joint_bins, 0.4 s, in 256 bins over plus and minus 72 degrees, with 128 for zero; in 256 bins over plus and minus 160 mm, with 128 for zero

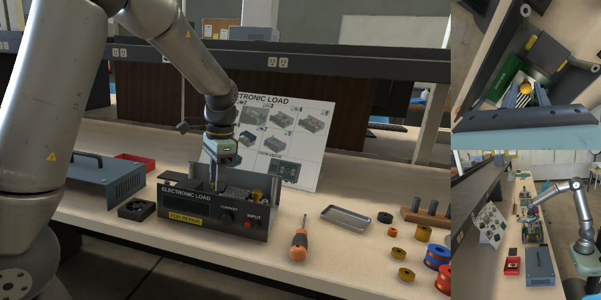R joints 40 14 24 111 -7 57 -142, 457 -148 83, 0 0 -100, 78 62 0, 34. Torso joints 442. Base. Camera -194 -362 388, 91 28 -30, 31 -95 6

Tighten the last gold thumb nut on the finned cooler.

129 128 128 128 129 128 122 0 128 128 128 128
